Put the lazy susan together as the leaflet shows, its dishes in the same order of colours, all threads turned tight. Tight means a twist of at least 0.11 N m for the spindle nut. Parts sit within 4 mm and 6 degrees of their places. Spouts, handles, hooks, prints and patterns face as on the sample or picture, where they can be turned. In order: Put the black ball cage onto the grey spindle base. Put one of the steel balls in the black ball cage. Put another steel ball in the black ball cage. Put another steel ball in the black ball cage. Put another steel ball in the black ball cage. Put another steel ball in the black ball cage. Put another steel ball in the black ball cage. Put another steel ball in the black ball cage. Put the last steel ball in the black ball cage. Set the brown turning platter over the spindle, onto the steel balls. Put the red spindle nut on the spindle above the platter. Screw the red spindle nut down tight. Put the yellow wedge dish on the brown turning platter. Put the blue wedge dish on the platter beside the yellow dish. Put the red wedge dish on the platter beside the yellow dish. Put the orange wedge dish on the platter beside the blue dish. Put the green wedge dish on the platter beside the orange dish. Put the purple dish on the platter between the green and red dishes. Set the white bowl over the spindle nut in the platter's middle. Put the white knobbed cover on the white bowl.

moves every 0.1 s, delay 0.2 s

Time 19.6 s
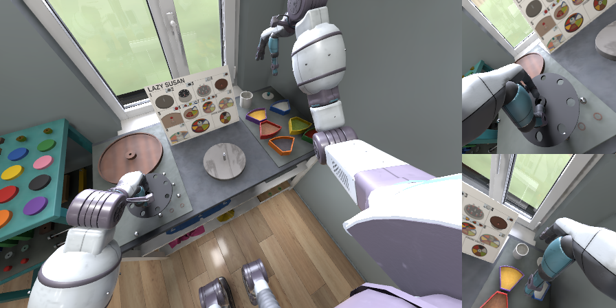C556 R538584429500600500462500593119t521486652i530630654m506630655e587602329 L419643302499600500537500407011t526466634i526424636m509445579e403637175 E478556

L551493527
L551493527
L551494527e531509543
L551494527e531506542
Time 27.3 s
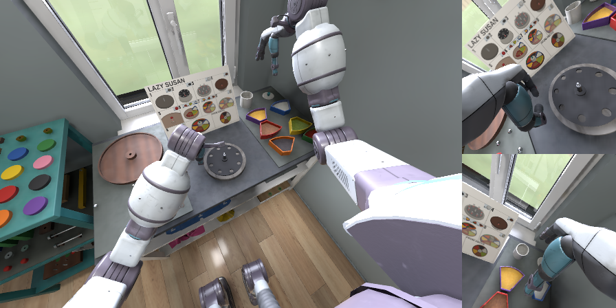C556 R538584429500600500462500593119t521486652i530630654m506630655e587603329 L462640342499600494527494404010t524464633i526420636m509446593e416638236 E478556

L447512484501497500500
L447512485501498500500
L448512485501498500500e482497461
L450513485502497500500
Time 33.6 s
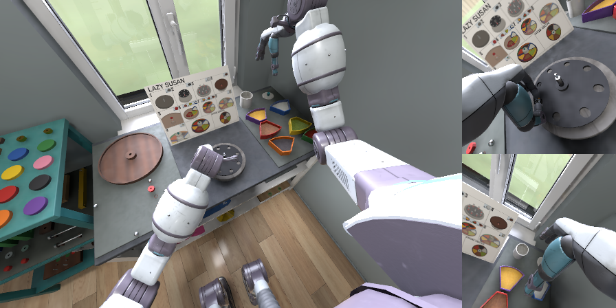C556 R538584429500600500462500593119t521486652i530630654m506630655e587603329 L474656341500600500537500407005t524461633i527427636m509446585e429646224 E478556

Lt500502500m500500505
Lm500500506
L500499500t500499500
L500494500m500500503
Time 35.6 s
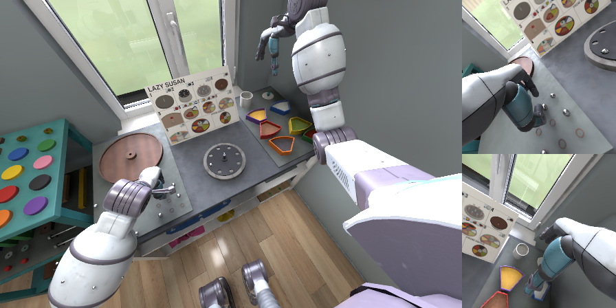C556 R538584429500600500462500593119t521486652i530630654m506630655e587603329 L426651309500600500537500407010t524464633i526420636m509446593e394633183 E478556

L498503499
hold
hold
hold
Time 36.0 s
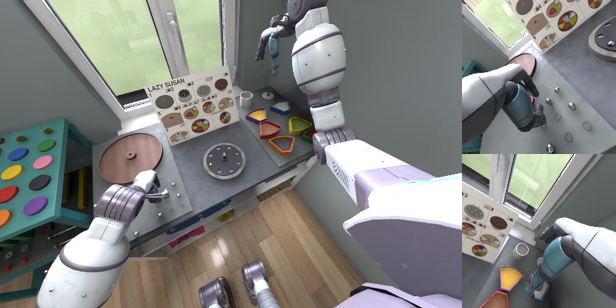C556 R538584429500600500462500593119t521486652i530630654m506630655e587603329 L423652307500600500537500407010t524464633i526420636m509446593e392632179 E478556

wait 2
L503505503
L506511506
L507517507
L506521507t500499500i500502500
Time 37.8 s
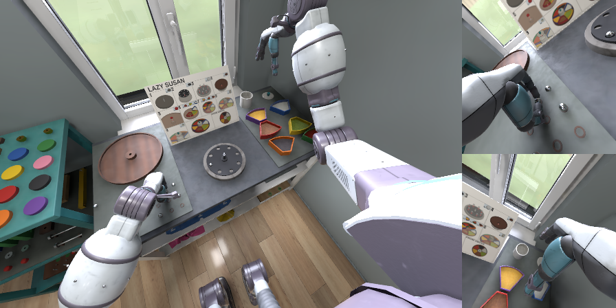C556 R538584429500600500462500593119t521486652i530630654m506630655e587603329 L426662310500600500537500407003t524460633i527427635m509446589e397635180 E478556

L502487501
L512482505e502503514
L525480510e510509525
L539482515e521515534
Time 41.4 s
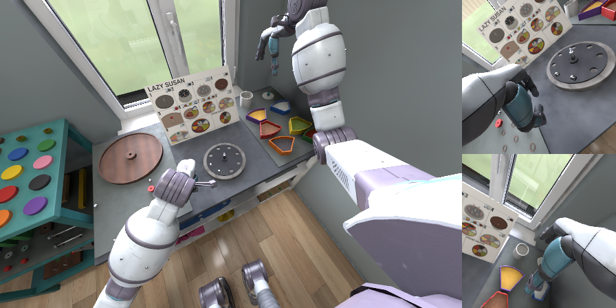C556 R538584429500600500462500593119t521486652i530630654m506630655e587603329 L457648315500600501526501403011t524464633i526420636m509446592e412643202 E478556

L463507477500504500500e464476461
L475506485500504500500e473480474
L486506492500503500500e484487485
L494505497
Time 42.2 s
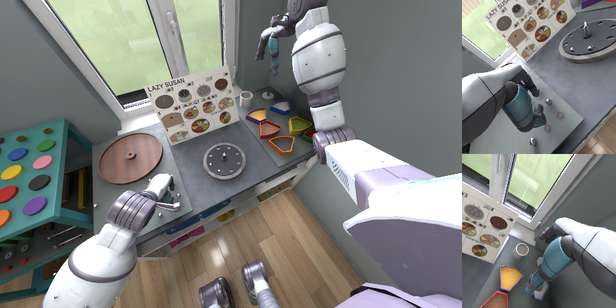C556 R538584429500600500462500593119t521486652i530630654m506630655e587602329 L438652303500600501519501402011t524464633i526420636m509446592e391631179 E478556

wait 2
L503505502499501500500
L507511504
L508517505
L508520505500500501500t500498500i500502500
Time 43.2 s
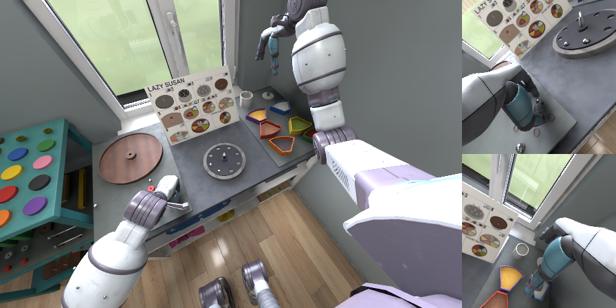C556 R538584429500600500462500593119t521486652i530630654m506630655e587602329 L441661305499600499518500402006t524461633i526423636m509446592e395634180 E478556

L500502500i500505500
Lt501501499i499500500
Lt501497499i500500499m500500499
Li500499500m500500497
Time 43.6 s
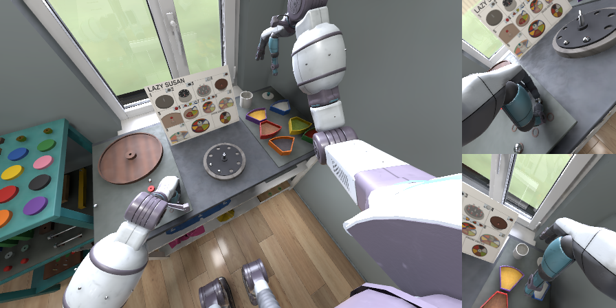C556 R538584429500600500462500593119t521486652i530630654m506630655e587602329 L441662306499600500518500402005t524462634i527429635m509446592e395634179 E478556

Lt500496499i500501500m500500496
L500499500m500500496
L500498500m500500497
L500493500m500500497
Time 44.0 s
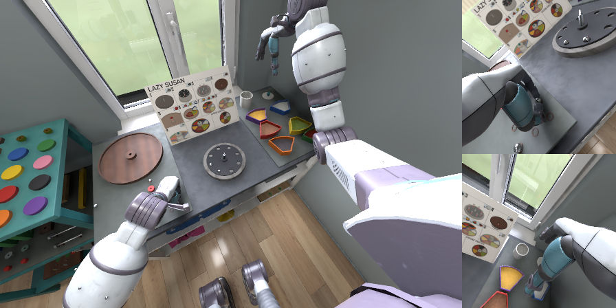C556 R538584429500600500462500593119t521486652i530630654m506630655e587602329 L441662306499600500518500402003t524460633i527428635m509446589e395634179 E478556

L501488502
L507483511
L514482522
L522483534e517513548
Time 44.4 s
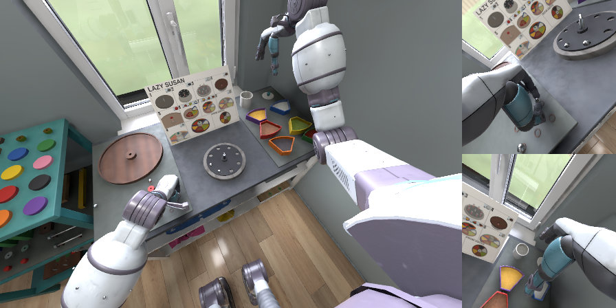C556 R538584429500600500462500593119t521486652i530630654m506630655e587602329 L441659306499600500518500402003t524460633i527427635m509446586e395634180 E478556

L528486542e522514556
L530489545
L530492545
L530492545
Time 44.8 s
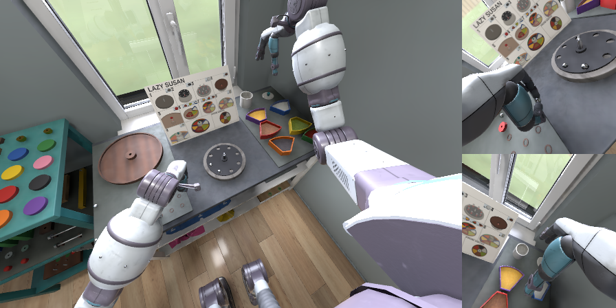C556 R538584429500600500462500593119t521486652i530630654m506630655e587602329 L451652320499600500518500402003t524460633i527427635m509446586e402639198 E478556

L530493546
L531495546e526499549
L530496545
L530498545e515490548
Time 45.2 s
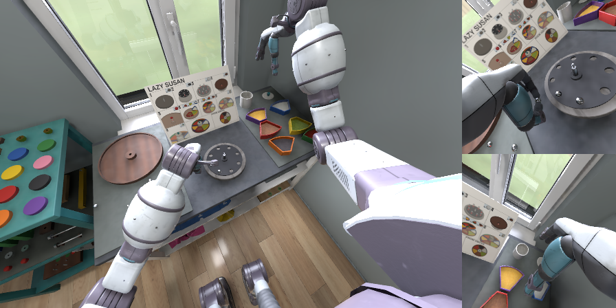C556 R538584429500600500462500593119t521486652i530630654m506630655e587602329 L463649340499600499518499402003t524460633i527427635m509446586e414642220 E478556

L530500544e508486548
L526504540e510488539
L521509533e515493526
L513513520
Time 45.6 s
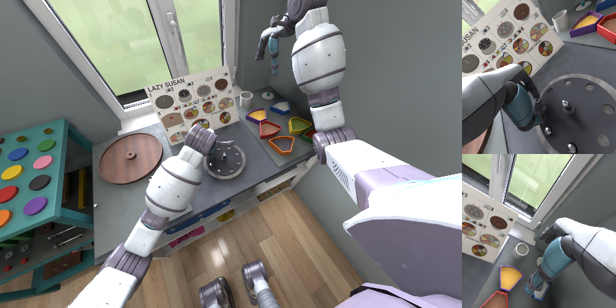C556 R538584429500600500462500593119t521486652i530630654m506630655e587602329 L476649358499600499518499402003t524460633i527427635m509446586e421638241 E478556

L505514508t500499500
L501514501i500501500
L499512500t500501500i500499500
hold
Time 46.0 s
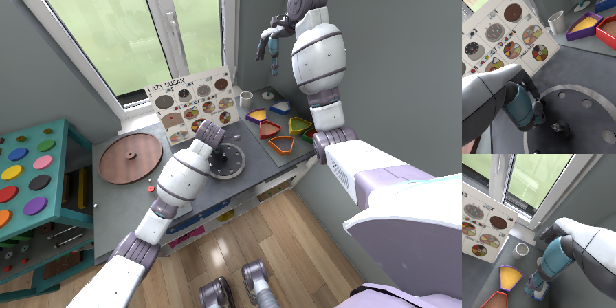C556 R538584429500600500462500593119t521486652i530630654m506630655e587603329 L481654366499600499518499402003t524460633i527427635m509446586e426637249 E478556

Lt500501500i500499500
L500500499t500501500i500499500
Lt500503500i499496500
Li499494500m500500503
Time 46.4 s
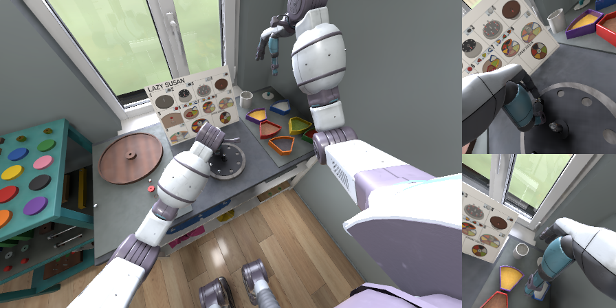C556 R538584429500600500462500593119t521486652i530630654m506630655e587603329 L481656366500600500518500402005t524461633i527426635m509446586e426637247 E478556

Lt500502500m500500505
Lm500500506
L500497500
L500492500
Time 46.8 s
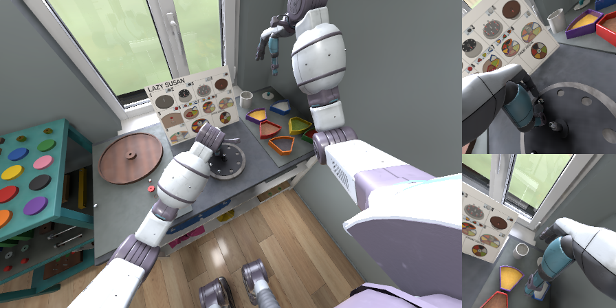C556 R538584429500600500462500593119t521486652i530630654m506630655e587603329 L481656366500600500518500402010t524464633i526421635m509446589e426637247 E478556

L496486497m500500501
L489484490
L478485480e472497489
L468490469e461497478
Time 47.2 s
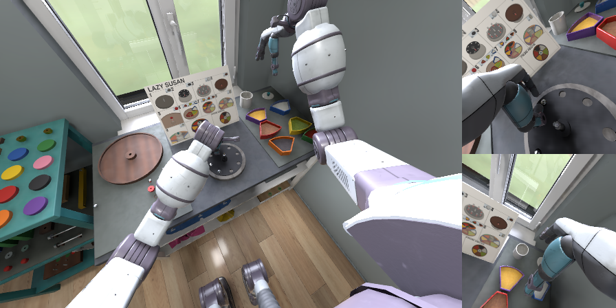C556 R538584429500600500462500593119t521486652i530630654m506630655e587603329 L480652365500600500518500402010t524464633i526420635m509446592e426637247 E478556

L462494464e461498468
L461497461e465500461
L460499461e466499459
L460502460e466497456
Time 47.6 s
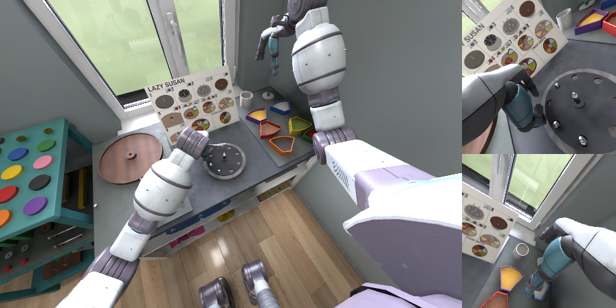C556 R538584429500600500462500593119t521486652i530630654m506630655e587603329 L467648352499600500518500402011t524464633i526420635m509446592e413636239 E478556

L459502461e466494455
L460502462e467490454
L460503462e468488453
L460504462e468485451
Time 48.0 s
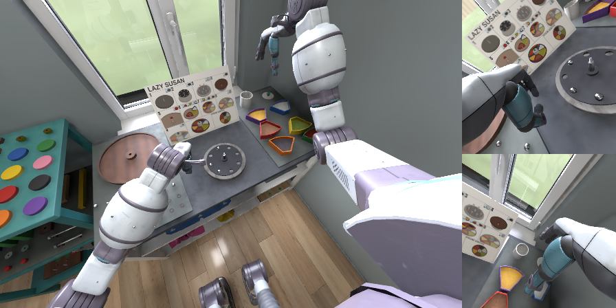C556 R538584429500600500462500593119t521486652i530630654m506630655e587602329 L450648335499600500518500402011t524464633i526420635m509446592e399635220 E478556

L464506465e471484454
L470505471
L479505479
L488506487
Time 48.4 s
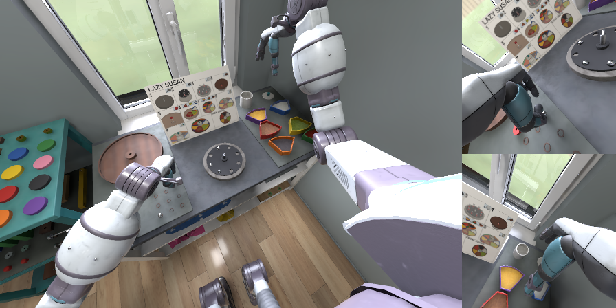C556 R538584429500600500462500593119t521486652i530630654m506630655e587603329 L435650320499600500518500402011t524464633i526420635m509446592e386629200 E478556

L494505495
L497503498
L499502500
L500501500
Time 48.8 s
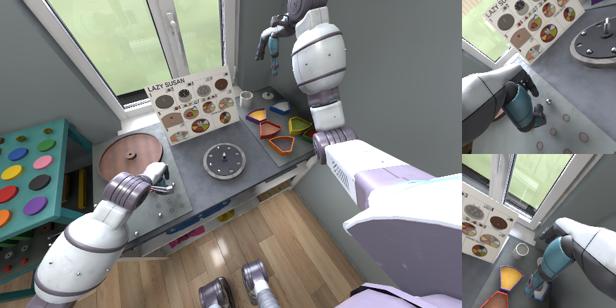C556 R538584429500600500462500593119t521486652i530630654m506630655e587603329 L430652316499600500518500402011t524464633i526420635m509446592e381625191 E478556

hold
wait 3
L504505502
L508510504
L510517505
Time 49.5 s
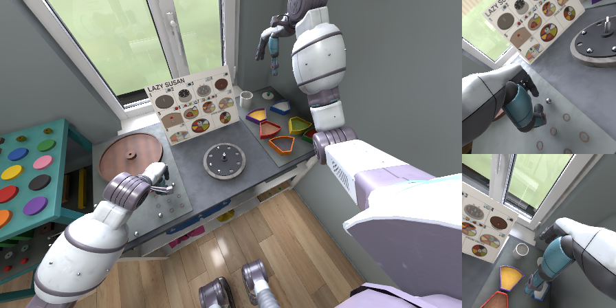C556 R538584429500600500462500593119t521486652i530630654m506630655e587602329 L430652315499600500518500402011t524464633i526420635m509446592e381625191 E478556

L508521505t500499500i500502500
L505519503500499499500t500495500i500505500
L502513500
L500506500501500500500i501505500
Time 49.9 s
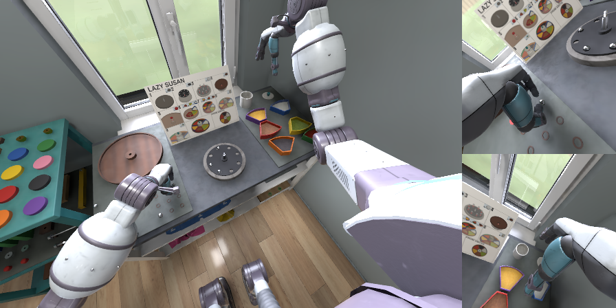C556 R538584429500600500462500593119t521486652i530630654m506630655e587602329 L433659317499600500518500402010t524464633i526420635m509446592e385628192 E478556

Lt500498500i501505500
Lt500502500i500505500
L500502499t500501500i500500499
L500502499t501500499i500500499m500500497
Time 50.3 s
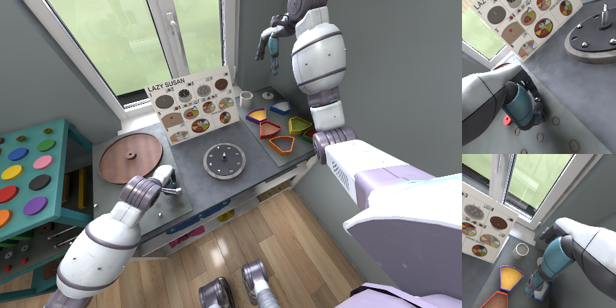C556 R538584429500600500462500593119t521486652i530630654m506630655e587603329 L434662318500600500518500402003t524459633i527426635m509446592e386629191 E478556

Lt501496499i500501500m500500496
hold
L500500500m500500497
L500500500m500500497
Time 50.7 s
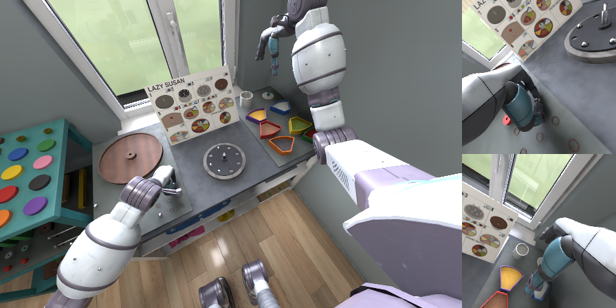C556 R538584429500600500462500593119t521486652i530630654m506630655e587603329 L434662318500600500518500402004t524460633i527427634m509446590e386629190 E478556

L500500500
L500498500t500498499
L500493500
L501487502
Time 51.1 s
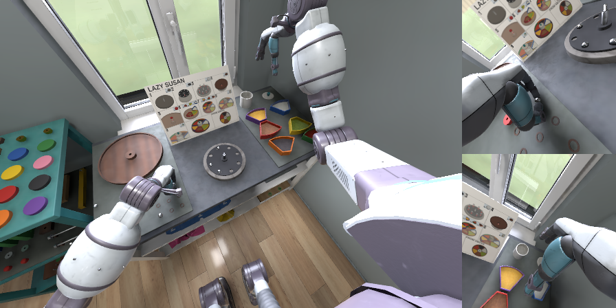C556 R538584429500600500462500593119t521486652i530630654m506630655e587603329 L434662318500600500518500402003t524460633i527427635m509446586e386629190 E478556

L508481510
L517479521e509507534
L527480532e517511548
L532484539e524512554
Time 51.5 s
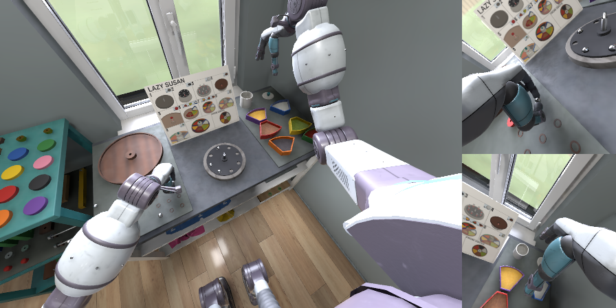C556 R538584429500600500462500593119t521486652i530630654m506630655e587602329 L435657319500600500518500402003t524459633i527427636m509446586e387630194 E478556

L535488542e530511555
L536490543e531508553
L537491541e532506551
L539491539e532504548
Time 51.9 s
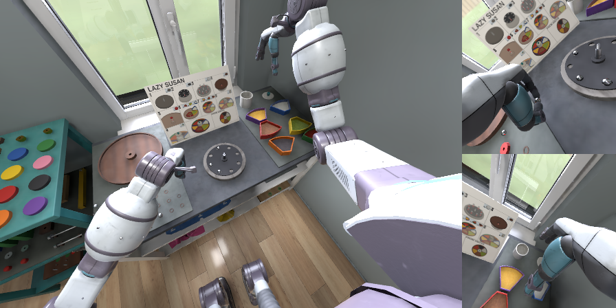C556 R538584429500600500462500593119t521486652i530630654m506630655e587602329 L447650334500600500518500402003t524459633i527427636m509446586e396634214 E478556

L541491537e533501545
L543491534e534499543
L546492530e535498539
L548493526e536498535
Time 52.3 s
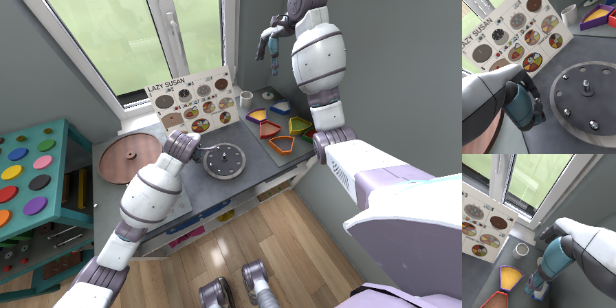C556 R538584429500600500462500593119t521486652i530630654m506630655e587602329 L463647351500600500518500402003t524459633i527427636m509446586e409636235 E478556

L550496523e537497531
L548501520e536498525
L537511514e527500514
L525519508
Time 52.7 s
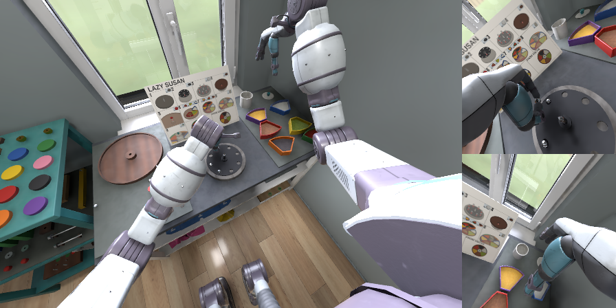C556 R538584429500600500462500593119t521486652i530630654m506630655e587602329 L483644362500600499518499402003t524459633i527427636m509446586e424635251 E478556

L512519504
L504513501
L500507500
hold
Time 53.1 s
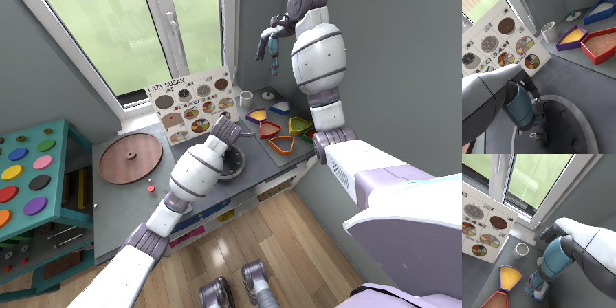C556 R538584429500600500462500593119t521486652i530630654m506630655e587603329 L495650367500600499518499402003t524459633i527427636m509446586e433635255 E478556

L500501500t500499500i501503499
hold
hold
hold
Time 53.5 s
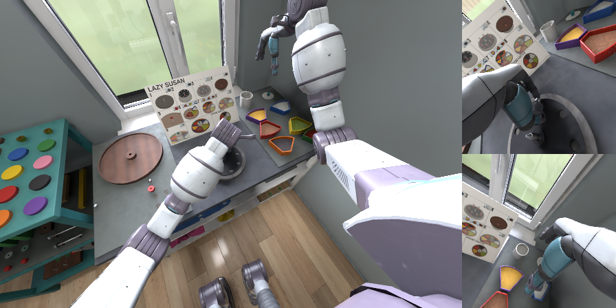C556 R538584429500600500462500593119t521486652i530630654m506630655e587603329 L495652367500600500518500402003t524459633i527427636m509446586e433636254 E478556

hold
L500504500
L501507500
L501509499
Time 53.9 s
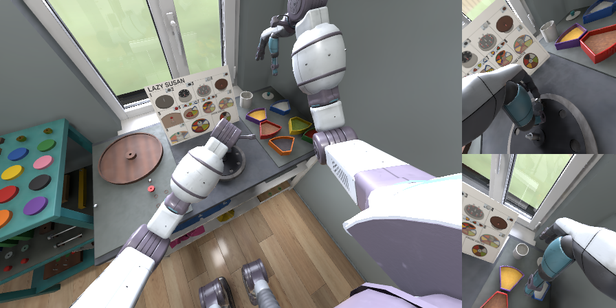C556 R538584429500600500462500593119t521486652i530630654m506630655e587603329 L495652367500600500518500402003t524460633i527428636m509446586e433636254 E478556

L500508499i500501499
L500507499t500499500
L500504500t500501500i500499500
hold
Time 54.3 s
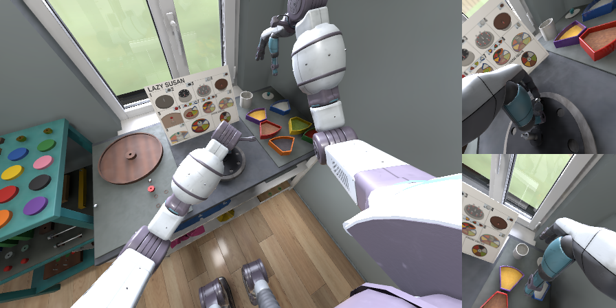C556 R538584429500600500462500593119t521486652i530630654m506630655e587603329 L495655367500600500518500402003t524460633i527428636m509446586e433636252 E478556

Lt500501500i500499500
Lt500501500i500499500
Lt500503500i500497500
Lt500504500i499494500m500500503
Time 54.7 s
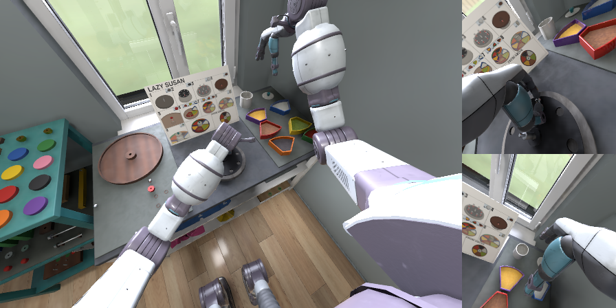C556 R538584429500600500462500593119t521486652i530630654m506630655e587603329 L495656367500600500518500402005t524461634i527426636m509446586e434637252 E478556

L500501500t500502500m500500505
Lm500500505
L500496500m500500504
L500490500
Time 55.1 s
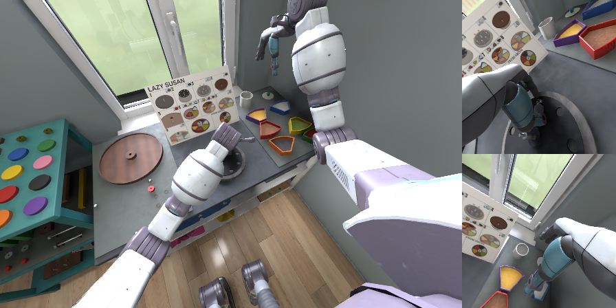C556 R538584429500600500462500593119t521486652i530630654m506630655e587603329 L495656367500600500518500402010t524464634i527421636m509446589e434637252 E478556

L496479500500502500500
L491469499500506500500e485491510
L478467497500508500500
L462475494499509500500
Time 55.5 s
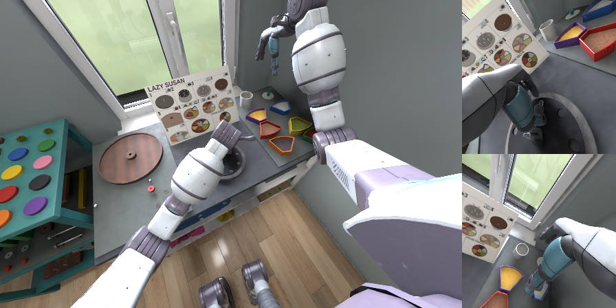C556 R538584429500600500462500593119t521486652i530630654m506630655e587603329 L494652367500600500517500402010t524464634i526420636m509446592e433636253 E478556

L450488492499509500500
L445497491500509500500
L444503487500509500500e451493473
L445505484499509499500
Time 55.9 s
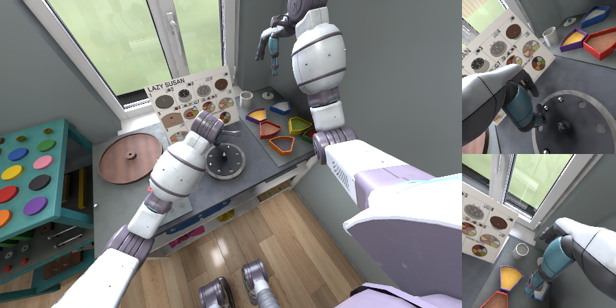C556 R538584429500600500462500593119t521486652i530630654m506630655e587603329 L481642364500600500505500400010t524464634i526420636m509446592e420633252 E478556

L447506481499509499500
L448506478499508499500
L449505475500507500500
L450505474500507500500
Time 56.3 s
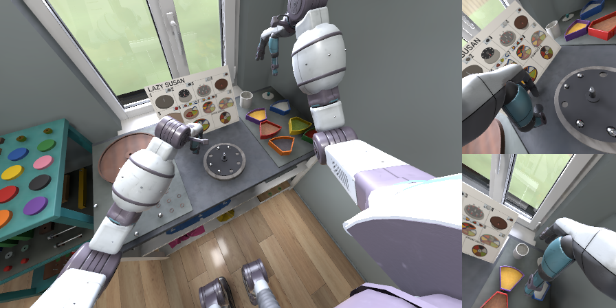C556 R538584429500600500462500593119t521486652i530630654m506630655e587603329 L458643358500600500491500400010t524464634i526420636m509446592e400630240 E478556

L451506472500507500500
L451506471499506500500
L452506470499506500500
L453506470499505499500e465476458
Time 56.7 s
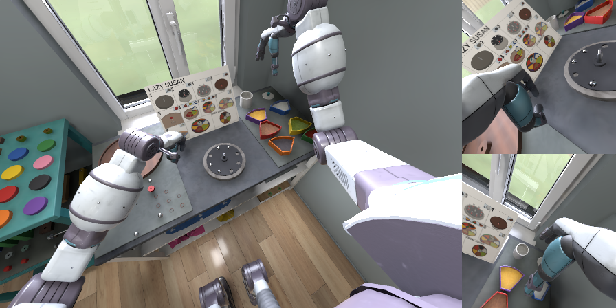C556 R538584429500600500462500593119t521486652i530630654m506630655e587603329 L438645347499600501481501402010t524464634i526420636m509446592e384625223 E478556

L453506470500505499500
L452507470500506500500
L457508473500506500500
L464509477499506500500
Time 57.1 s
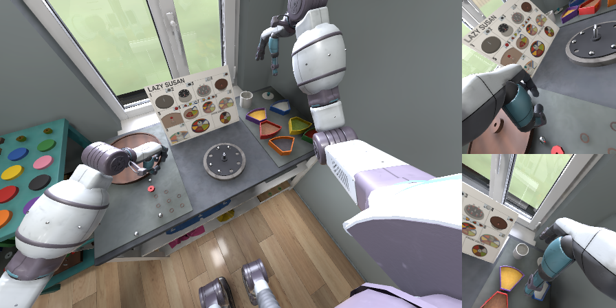C556 R538584429500600500462500593119t521486652i530630654m506630655e587603329 L418648335500600501473500404010t524464634i526420636m509446592e370615205 E478556

L476509484499506500500
L486506491500505500500
L494505496500504499500
L497504498499502500500
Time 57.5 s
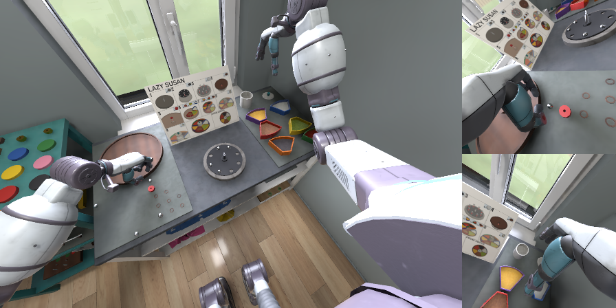C556 R538584429500600500462500593119t521486652i530630654m506630655e587603329 L403651325499600501464500407010t524464634i526420636m509446592e362606192 E478556

L499502500499501500500
hold
hold
hold
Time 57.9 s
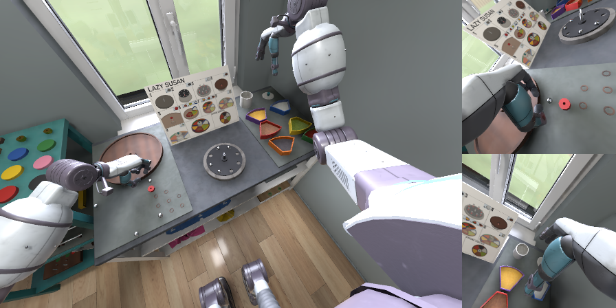C556 R538584429500600500462500593119t521486652i530630654m506630655e587603329 L401653324500600500461500408010t524464634i526420636m509446592e361604191 E478556

hold
L506505499
L511510498
L514517498
L512519499t500498500i500502500
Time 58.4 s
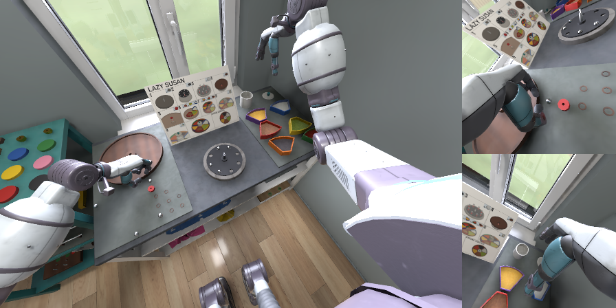C556 R538584429500600500462500593119t521486652i530630654m506630655e587602329 L403654324500600500461500408010t524464634i526420636m509446592e361605191 E478556

L507519499t500495500i500505500
L503514499i500505500
Lt500496500i501505500
L500502500i501505500
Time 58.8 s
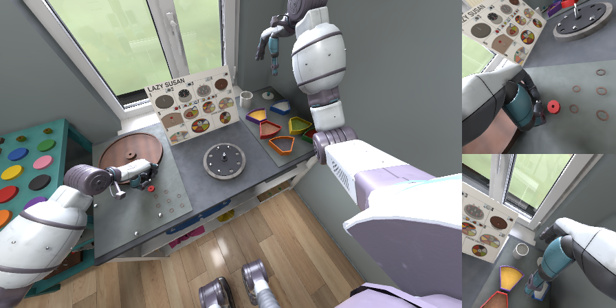C556 R538584429500600500462500593119t521486652i530630654m506630655e587602329 L407661323500600500461500408006t524461634i526423636m509446592e364609191 E478556

Lt500502500i500501500
Lt500500498i500501499m500500499
L499502499m500500497
Lt500497499i500502500m500500496
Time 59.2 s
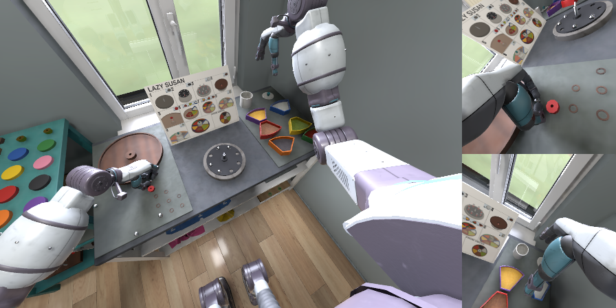C556 R538584429500600500462500593119t521486652i530630654m506630655e587603329 L407662323500600500461500408004t524460634i527427635m509446592e364609191 E478556

Lm500500496
L499500500m500500497
L499500500t501498500m500499497
L499500500
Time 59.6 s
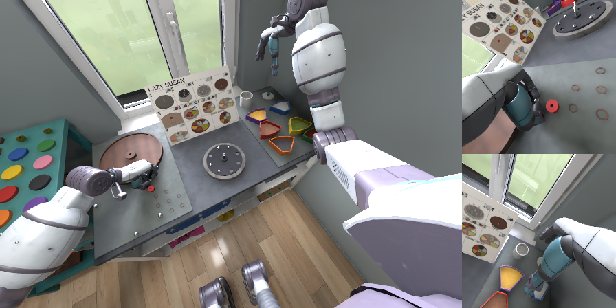C556 R538584429500600500462500593119t521486652i530630654m506630655e587603329 L407662323500600500461500408003t524460633i527427635m509446588e364609191 E478556

L500498500
L500493500
L503487501500498501500
L513479505500495501500
